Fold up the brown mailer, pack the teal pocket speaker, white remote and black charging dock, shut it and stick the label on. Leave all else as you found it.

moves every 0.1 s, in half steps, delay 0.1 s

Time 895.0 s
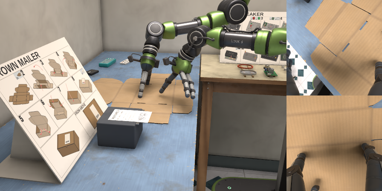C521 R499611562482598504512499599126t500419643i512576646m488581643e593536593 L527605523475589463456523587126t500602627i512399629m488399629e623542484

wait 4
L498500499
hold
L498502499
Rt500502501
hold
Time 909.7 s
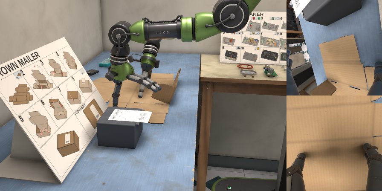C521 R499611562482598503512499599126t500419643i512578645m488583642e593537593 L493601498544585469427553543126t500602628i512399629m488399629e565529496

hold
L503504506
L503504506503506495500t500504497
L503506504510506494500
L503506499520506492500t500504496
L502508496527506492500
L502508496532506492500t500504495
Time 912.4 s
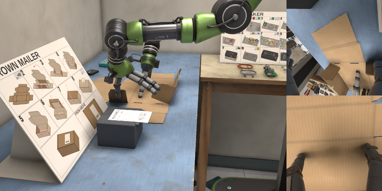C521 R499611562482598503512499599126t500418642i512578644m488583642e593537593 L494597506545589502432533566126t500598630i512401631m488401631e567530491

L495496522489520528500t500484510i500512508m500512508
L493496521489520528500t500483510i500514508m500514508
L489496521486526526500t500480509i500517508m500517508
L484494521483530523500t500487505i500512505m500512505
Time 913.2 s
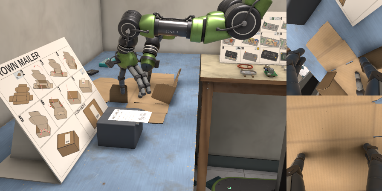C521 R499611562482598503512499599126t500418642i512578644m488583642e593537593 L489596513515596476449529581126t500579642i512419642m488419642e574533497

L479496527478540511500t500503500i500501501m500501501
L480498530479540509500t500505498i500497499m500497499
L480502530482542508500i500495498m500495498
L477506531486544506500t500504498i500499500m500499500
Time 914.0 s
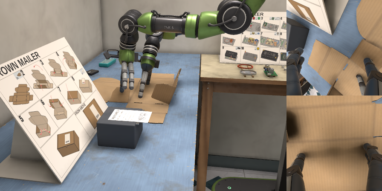C521 R499611562482598503512499599126t500418642i512578644m488583642e593537593 L481597522491590458486540590126t500581642i512420643m488420643e570530503

L481524524496538500500t500482507i500513505m500513505
L486522518496530500500t500479507i500517506m500517506
L490514510497520501500t500508497i500495498m500495498
Lt500517493
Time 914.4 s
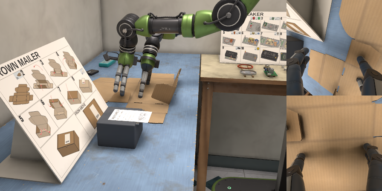C521 R499611562482598503512499599126t500418642i512578644m488583642e593537593 L478601525482589458506543590112t500562649i512433649m488433649e567528505

Lt500523491i500489496m500489496
L502506501t500520491
Lt500518491
Lt500516492
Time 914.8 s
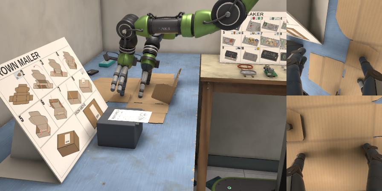C521 R499611562482598503512499599126t500418642i512578644m488584642e593536593 L477600525480589460507542590126t500577644i512423645m488423645e567528505

hold
Lt500511494
R508510502t500512505i500490504m500486506 L506500497498500499500t500497502i500501501m500501501
R508490502t500523508i500481507m500477509 L507482490499500502500t500488505i500506503m500506503
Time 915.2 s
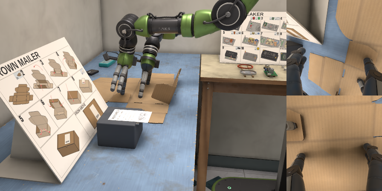C521 R499611562482598503512499599126t500418642i512578645m488583642e593537593 L477600525480590460507542591126t500583642i512423645m488423645e567529505

R509460505t500520508i500484506m500480508 L512458477505502507500t500480507i500512504m500512504
R510428512t500508503i500498500m500491503 L517430464515504515500t500471508i500520506m500520506
R511404531503502499500t500489495i500514494m500509496 L525416457524506519500t500502499i500499499m500499499
R516396554502504501500t500482492i500518492m500516493 L532412458529506522500i500493498m500493498
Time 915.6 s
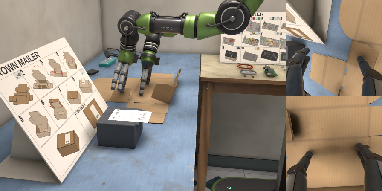C521 R499605563483598504512498599117t500433648i512566649m488568648e596538594 L478594522476591465507537592106t500560650i512437650m488437650e576534500

R527404573503506499500t500488495i500512495m500510496 L537432486532510524500
R535418584504508500500t500487492i500514492m500513492 L543466530534512525500
R549436587509508500500t500488492i500512492m500512492 L548498571534514525500
R568456586516506500500t500491493 L549514594534516525500
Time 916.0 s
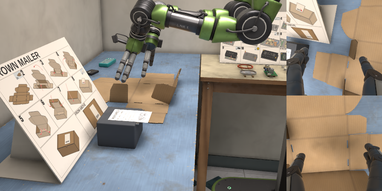C521 R504589574483598506515497599126t500414639i512585641m488584641e603540597 L484584522463591484509521597126t500574646i512428647m488428647e589539495

R585470584521506500500i500505496m500505496 L550522602530514525500t500504498i500496498m500496498
R595478580525506500500 L547530602524512524500
R598480579527506501500 L545542599516508522500t500503499
R600482580527506501500 L540556591509506521500
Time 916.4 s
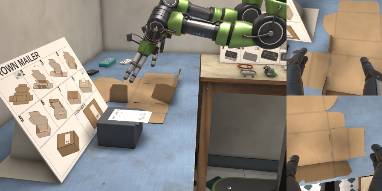C521 R519584590483597519519485597126t500408634i512592635m488592635e617542599 L492589540449586502515506599126t500578644i512424645m488424645e600541494

R598484579527506501500t500491494i500509494m500509494 L530574575505504516500
R599488578525506500500t500489493i500511494m500511494 L518592555
R602496572524506502500i500509494 L512592533
R606510565522506505500i500503498m500503498 L508574515
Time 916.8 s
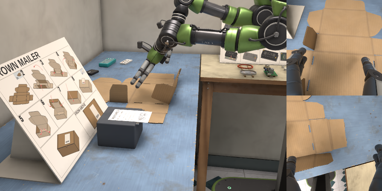C521 R533581602483594531522473594126t500398628i512602629m488602630e633542599 L495600551443582504516506599126t500578644i512424645m488424645e602542495

R604526555523504508500t500500499 L504552505
R594544548521504507500i500502497 L502538501
R567564540518504505500 L503534499
R529586531513504500500 L501534498
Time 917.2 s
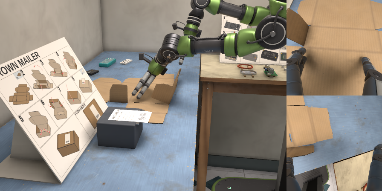C521 R550587612481588543526462589126t500399628i512599632m488602629e651539597 L496610552443582505516505599126t500578644i512424645m488424645e600541496

R492590523510502498500 L501530498
R466576516506502494500
R457550513502500492500
R454524514500500491500
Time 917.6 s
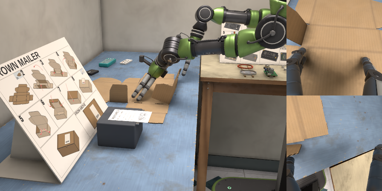C521 R549599615483586547526458587126t500400629i512599632m488602629e647540597 L496610552442581506516504599126t500578644i512424645m488422644e600541496

R450510514498500490500
R440502515498500487500t500497498
R427498509497500485500t500497497 Lm500502502
R421498499496500482500t500497498 Lt500499500m500503502
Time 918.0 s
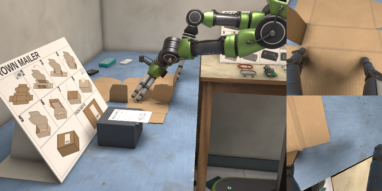C521 R539601618489588546523457587126t500397627i512599632m488602629e635542598 L496610552442581506516504599126t500578644i512424645m488422644e600541496

R421498483497500480500
R425498467497500480500
R435498452497502480500 Lt500499501m500504502
R449498439498502483500t500500499 Li500501501m500505502
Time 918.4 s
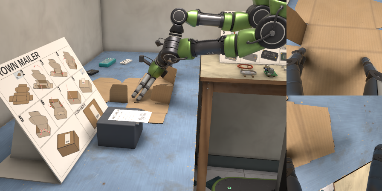C521 R529601615497589545518456588126t500396626i512599632m488602629e617542599 L496610552442581506516504599126t500578643i512424645m488422645e600541496

R466500432498502483500 Lt500495502i500504502m500507503
R483500425496500482500 Lt500491504i500507503m500509504
R501500426496500482500 Lt500493503i500504502m500507503
R521500427496500482500 Lt500495502i500501500m500506502
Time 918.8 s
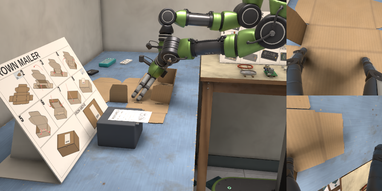C521 R524601604506590544514456588126t500399628i512599632m488602629e608541598 L496610552442581506516504599126t500578644i512428647m488421645e600541496

R532500440497500485500 Lt500496502i500498499m500505502
R535502455497500489500t500496496 Lt500497502i500497499
R528502472498500492500 Lt500498501i500497499m500504502
R518502487t500495495
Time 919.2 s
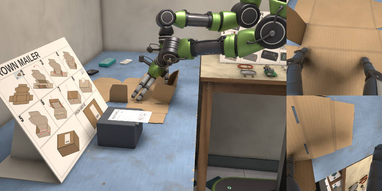C521 R529601594514589543511456589126t500400629i512599632m488602629e609541597 L496610552442581506516504599126t500578644i512426647m488421644e600541496

R507500495t500494495 Lm500503501
Rt500494494 Lt500498501i500499499
Rt500494494
Rt500496496
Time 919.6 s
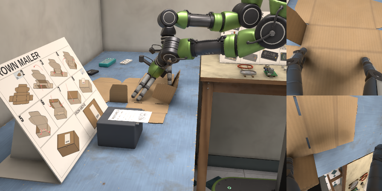C521 R530601593515590542511456589126t500398627i512599632m488602629e609541597 L496610552442581506516504599126t500579644i512425646m488421644e600541496

Lt500497501m500504502
Rt500495495 Lm500503502
hold
Lm500504502
Lt500496502i500502501m500505502
hold
R497502501 Lt500495503
R496502500
Lt500495502
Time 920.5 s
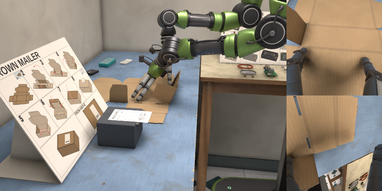C521 R530601593515590542511456589126t500397627i512599632m488602629e609541597 L496610552442581506516504599126t500578644i512427646m488421644e600541496

R496502500 Lt500496501i500499500m500504502
R496502498 Lt500497501
Lt500498501i500498499
Lt500495502i500501500m500506502
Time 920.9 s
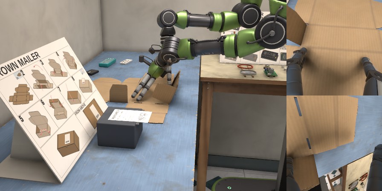C521 R530601593515590542510456589126t500397627i512599632m488602629e609541597 L496610552442581506516504599126t500578643i512425646m488421644e600541496

R497500501 Lt500491504i500504502m500508504
R486494509501504503500 Li500505502m500509504
R472486519502510505500
R461474527502520508500 Lt500493503i500501500m500508503
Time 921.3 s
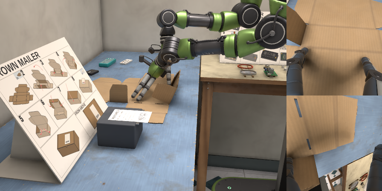C521 R528600595514590542514456589126t500397627i512599632m488602629e608541597 L496610552442581506516504599126t500578644i512430648m488421644e600541496

R458464528502532508500t500495495 Lt500495502i500498499m500506502
R464458524503540511500t500498498 Lt500496502i500496499
R474458520503546511500t500499500 Lt500497501m500505502
R482466522505548507500t500501500 Li500498499
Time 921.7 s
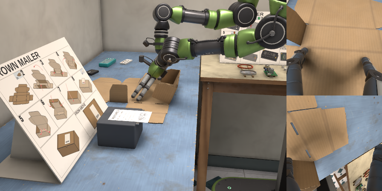C521 R522593599518590540536456582126t500396626i512599632m488602629e604540597 L496610552442581506516504599126t500578643i512426647m488421644e600541496

R484474526505548503500t500501501 Lt500495502i500501500m500506503
R486480531506548501500 Lt500492504i500503501m500508504
R486484535507548499500 Lt500488505i500506502m500511505
R486486535507548499500 Li500505501
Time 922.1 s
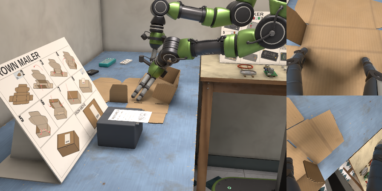C521 R521590603527589537555454570126t500397627i512599632m488602629e601539598 L496610552442581506516504599126t500578644i512429647m488421644e600541496

R484490534508548498500 Lt500492503i500501500m500508503
R479498534506548497500 Lt500494503i500497499m500507503
R476510532506550494500 L503528495496498498500t500496502i500495499m500506503
R470516534506550494500 Lt500497501i500496498m500505502
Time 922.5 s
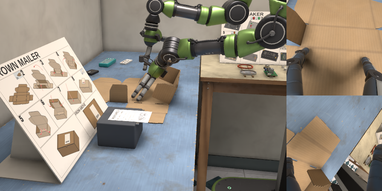C521 R518589608538587531571451551126t500397627i512599632m488602629e595537599 L496610552442581506516504599126t500578644i512429647m488421644e600541496

R470522534504548493500 Lt500497501i500497499
R465532536504546493500 Lt500498501i500497499m500504502
R464544538504544493500
R471546530503534495500 Lt500496502i500501500m500505502
